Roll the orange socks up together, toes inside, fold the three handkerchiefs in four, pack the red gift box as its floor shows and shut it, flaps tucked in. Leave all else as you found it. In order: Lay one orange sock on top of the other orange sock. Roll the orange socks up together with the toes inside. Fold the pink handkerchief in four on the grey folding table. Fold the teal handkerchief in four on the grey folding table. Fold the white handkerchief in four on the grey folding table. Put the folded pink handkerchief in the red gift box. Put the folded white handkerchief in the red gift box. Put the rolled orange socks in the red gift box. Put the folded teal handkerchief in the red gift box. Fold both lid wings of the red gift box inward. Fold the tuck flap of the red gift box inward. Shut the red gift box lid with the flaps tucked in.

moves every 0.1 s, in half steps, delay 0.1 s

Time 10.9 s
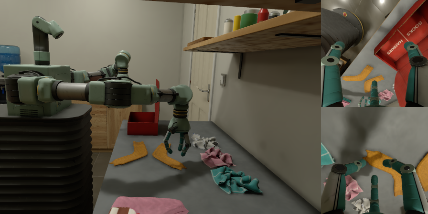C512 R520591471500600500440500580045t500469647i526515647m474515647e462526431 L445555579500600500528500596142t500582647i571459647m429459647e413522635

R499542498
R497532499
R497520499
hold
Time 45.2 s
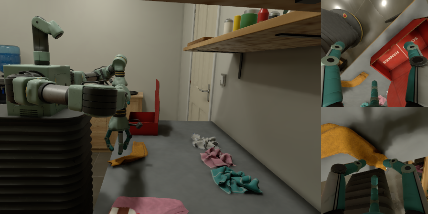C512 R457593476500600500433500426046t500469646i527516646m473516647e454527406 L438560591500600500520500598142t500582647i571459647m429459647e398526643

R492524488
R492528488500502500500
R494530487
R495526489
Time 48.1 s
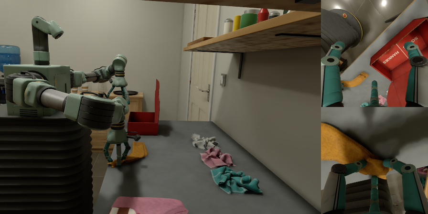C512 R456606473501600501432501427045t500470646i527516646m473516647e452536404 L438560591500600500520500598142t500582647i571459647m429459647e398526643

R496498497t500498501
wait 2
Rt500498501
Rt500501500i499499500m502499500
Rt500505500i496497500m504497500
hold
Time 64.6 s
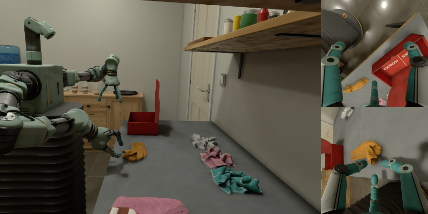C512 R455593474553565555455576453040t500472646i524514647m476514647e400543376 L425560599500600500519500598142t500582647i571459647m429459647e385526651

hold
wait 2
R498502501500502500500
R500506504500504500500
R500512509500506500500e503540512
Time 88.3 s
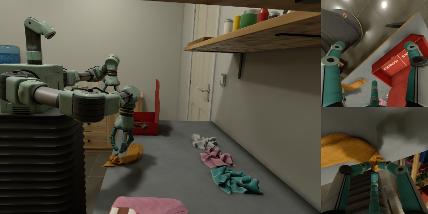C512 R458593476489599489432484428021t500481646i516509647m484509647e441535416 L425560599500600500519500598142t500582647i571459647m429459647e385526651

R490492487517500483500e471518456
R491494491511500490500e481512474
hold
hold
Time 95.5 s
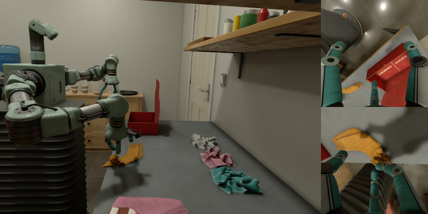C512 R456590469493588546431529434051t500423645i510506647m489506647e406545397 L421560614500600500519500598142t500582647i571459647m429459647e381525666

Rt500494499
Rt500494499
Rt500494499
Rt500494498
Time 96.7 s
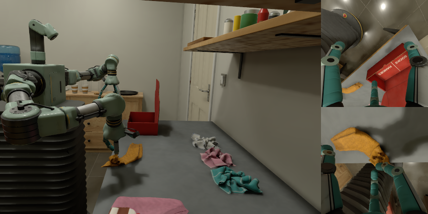C512 R454590468497590544430529435068t500398636i510506647m489506647e404544396 L421560614500600500519500598142t500582647i571459647m429459647e381525666

R454506486486510480500t500501501
R451508485487510477500t500501500
R451512485489512476500
R451516485491512476500
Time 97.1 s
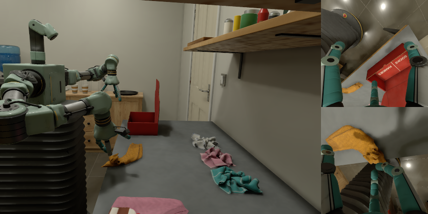C512 R447592466509592537430532436067t500399637i510506647m489506647e397543392 L421560614500600500519500598142t500582647i571459647m429459647e381525666

R453520485493512475500t500499500
R456524486494510474500
R461530487496510473500
R466534489501508473500t500502501
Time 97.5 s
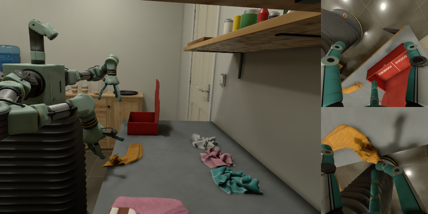C512 R442595464522592533431538439068t500398636i510506647m490506647e388541387 L421560614500600500519500598142t500582647i571459647m429459647e381525666

R474540492502506472500
R481542493509504476500t500501500
R487546495512502479500t500498499
R491548495516500482500
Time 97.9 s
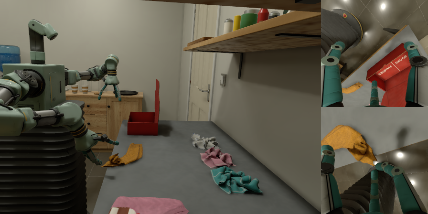C512 R438602462537587533435550442067t500400637i510506647m490506647e380539385 L421560614500600500519500598142t500582647i571459647m429459647e381525666

R494548496518498483500
R500548500517498481500t500502501
R505544506519500480500
R511532515515500484500t500501500
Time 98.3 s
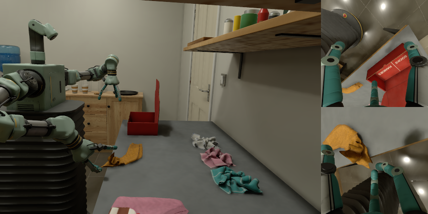C512 R438609462546579540441561447067t500399637i510506647m490506647e375538383 L421560614500600500519500598142t500582647i571459647m429459647e381525666

R516518521t500498499
R519508522
R517502518t500499500
Rt500502501
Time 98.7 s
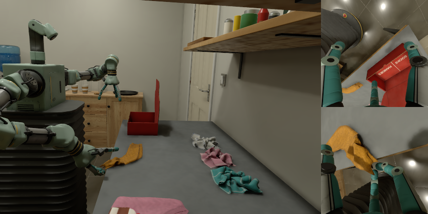C512 R441613465550575544444567450068t500397636i510506647m490506647e375542384 L421560614500600500519500598142t500582647i571459647m429459647e381525666

hold
hold
Rt500499499
Rt500498499
hold
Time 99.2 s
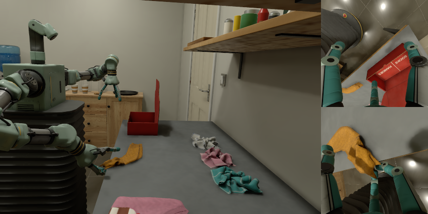C512 R442613466550575544444567450067t500399637i510506647m490506647e377544385 L421560614500600500519500598142t500582647i571459647m429459647e381525666

hold
Rt500501501
hold
R498498501
Rt500501501
Rt500501500
hold
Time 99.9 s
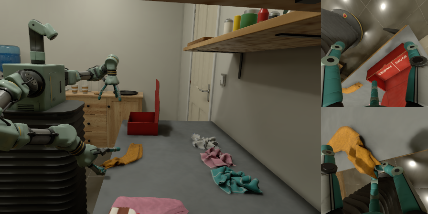C512 R442613466550575544444567450067t500399637i510506647m490506647e377544385 L421560614500600500519500598142t500582647i571459647m429459647e381525666

hold
R498494501t500498499
R498490501
R498486501
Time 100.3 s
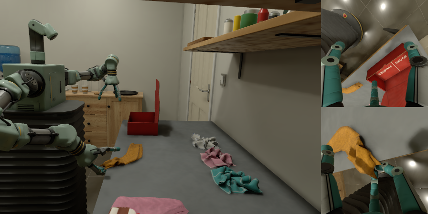C512 R442613466550575544444567450068t500398636i510506647m490506647e377544385 L421560614500600500519500598142t500582647i571459647m429459647e381525666

R498482501t500501501
R498478501502498499500
R498474501
R500474500t500501500
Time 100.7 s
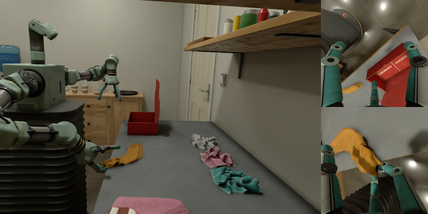C512 R442610466550574544445567450067t500398637i510506647m490506647e377543384 L421560614500600500519500598142t500582647i571459647m429459647e381525666

R501472502
R504474503
R505476506t500498499
R509482509
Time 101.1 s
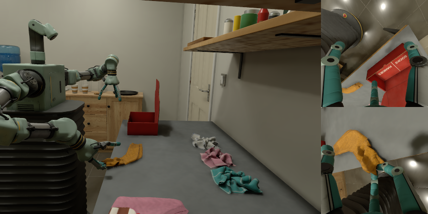C512 R443606467550574545445567450067t500399637i510506647m490506647e376541384 L421560614500600500519500598142t500582647i571459647m429459647e381525666

R510488513
R510492513t500501501
R509496509
hold
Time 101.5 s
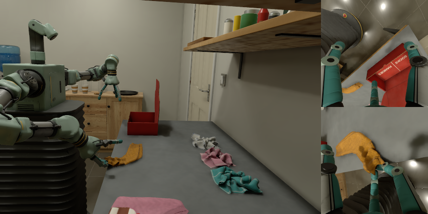C512 R444605468550574545445567450068t500398636i510506647m490506647e378542385 L421560614500600500519500598142t500582647i571459647m429459647e381525666

Rt500501501
Rt500501500
hold
hold
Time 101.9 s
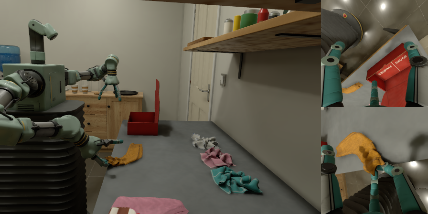C512 R445605469550574545445567450067t500400637i510506647m490506647e379543385 L421560614500600500519500598142t500582647i571459647m429459647e381525666

Rt500515508
Rt500518510
Rt500523511
Rt500524508
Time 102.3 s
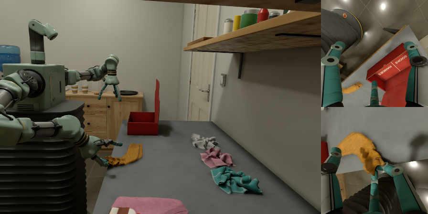C512 R445605469550574545445567450057t500414645i510506647m490506647e379543385 L421560614500600500519500598142t500582647i571459647m429459647e381525666

Rt500523506
Rt500518503
Rt500514501
Rt500511500
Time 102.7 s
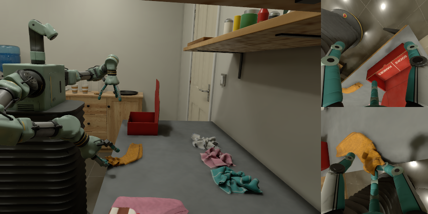C512 R445605469550574545445567450039t500441653i510506647m490506647e379543385 L421560614500600500519500598142t500582647i571459647m429459647e381525666

Rt500510499
Rt500509498
Rt500508498
Rt500508497
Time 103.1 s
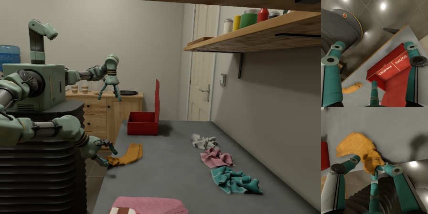C512 R445605469550574545445567450030t500454651i510506647m490506647e379543385 L421560614500600500519500598142t500582647i571459647m429459647e381525666

Rt500508497
Rt500508497
Rt500505498
R498498501498500501500
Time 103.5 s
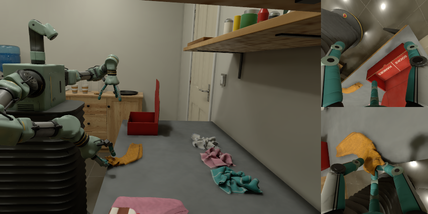C512 R445605469550574545445567450024t500464648i510506647m490506647e379543385 L421560614500600500519500598142t500582647i571459647m429459647e381525666

R498498501496500502500t500501499
R500496500494500505500
R500496500493500508500
R500496500491500509500
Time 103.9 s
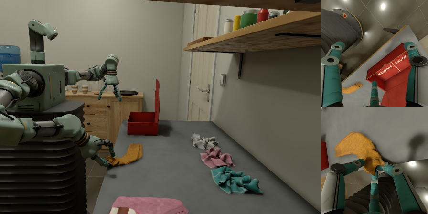C512 R445605469548576544444565449022t500466647i510506647m490506647e379543385 L421560614500600500519500598142t500582647i571459647m429459647e381525666

R498498501491500509500
R498496501493500508500
R498498501494500507500
hold
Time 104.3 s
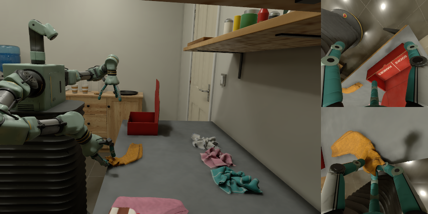C512 R445605469545579541441561447022t500466647i510506647m490506647e382544386 L421560614500600500519500598142t500582647i571459647m429459647e381525666

hold
R498498501
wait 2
R498496501497500504500
R498496501494500505500
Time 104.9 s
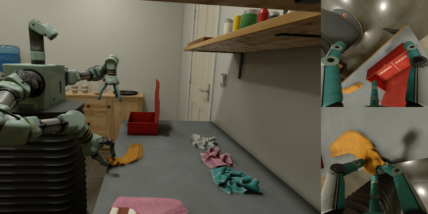C512 R445605469544581539440559446022t500466647i510506647m490506647e383545386 L421560614500600500519500598142t500582647i571459647m429459647e381525666

R501496502490500511500
R502496504485500516500
R504496503483500519500
R502496504480500523500
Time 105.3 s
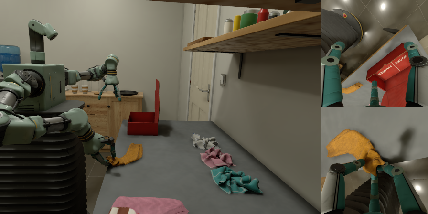C512 R445604469540584536437554443022t500466647i510506647m490506647e386546388 L421560614500600500519500598142t500582647i571459647m429459647e381525666

R504496503478500524500
R502496504476500524500e572504535
R503496505476500524500
R503496505476500524500
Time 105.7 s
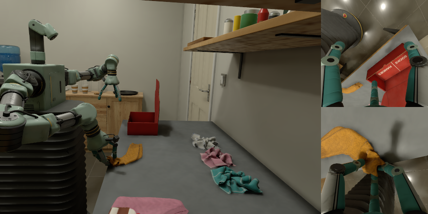C512 R446605469529592526432539438022t500466646i510506647m490506647e395548392 L421560614500600500519500598142t500582647i571459647m429459647e381525666

R503496505476500524500
R502496504478502524500
R502496504478502524500
R502496504482502522500
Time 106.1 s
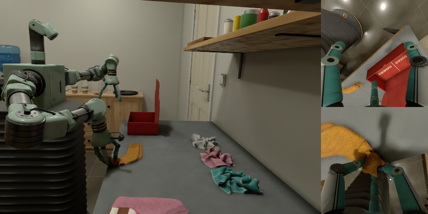C512 R446605469516598514428522435022t500466647i510506647m490506647e406548398 L421560614500600500519500598142t500582647i571459647m429459647e381525666

R502496504484500518500
R501498502487500515500
hold
hold
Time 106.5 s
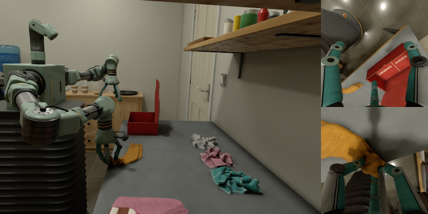C512 R446604470507600506426509434022t500466646i510506647m490506647e413547403 L421560614500600500519500598142t500582647i571459647m429459647e381525666

hold
hold
hold
R501496502497498504500t500505500i496498500m505497500
R504496503493498508500
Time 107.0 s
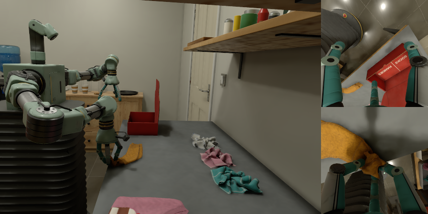C512 R446605470504600503425505434022t500466646i510506647m490506647e415546404 L421560614500600500519500598142t500582647i571459647m429459647e381525666

R505494506490498511500t500505500i495498500m505497499
R508494507486500513500t500505500i495497500m506497499
R506492508486500513500t500505500i495497499m506497499
R506492508486500513500t500505500i494497499m506497499
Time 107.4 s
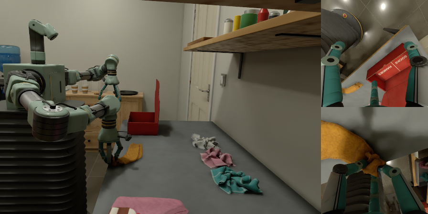C512 R447604470499600499426498433013t500472647i507503648m493504647e418545407 L421560614500600500519500598142t500582647i571459647m429459647e381525666

R506492508487500515500t500505500i493497499m506497499
R508494507487500515500t500505500
R508494507487500515500t500505500i494498498m506498498
R508494507486500513500t500505500
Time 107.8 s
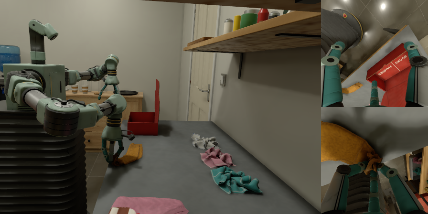C512 R448604471491599492426488433007t500478647i506501649m494502649e424543412 L421560614500600500519500598142t500582647i571459647m429459647e381525666

R508496507486500513500t500506500
R508496507486500513500t500506500
R506496508487500515500t500506499
R505496506487500515500t500507499
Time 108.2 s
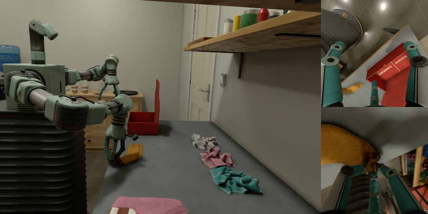C512 R449603472484597484428477435003t500483648i506501649m494502649e429541418 L421560614500600500519500598142t500582647i571459647m429459647e381525666

R508496507487500515500t500504498i493497496m507497496
R507498506486500513500t500507497i489494493m511494493
R508498507488500512500t500510495i485492490m515491490
R506498508488500512500t500511495i483491489m517491489
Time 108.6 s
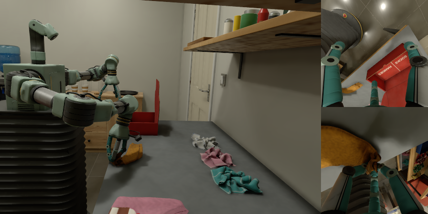C512 R450603473477595479430468436002t500485648i506502649m495503649e433539424 L421560614500600500519500598142t500582647i571459647m429459647e381525666

R505500506487500515500t500511495m517491489
R505500506487500515500
R507500506485500516500
R507498506483500519500
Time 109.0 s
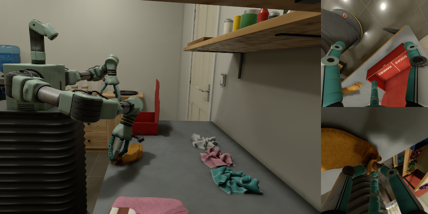C512 R451603474469591471433458439001t500485647i505502649m495502649e437538430 L421560614500600500519500598142t500582647i571459647m429459647e381525666

R507496506481500520500
R505494506479500521500
R505494506481500520500
R505494506481500520500
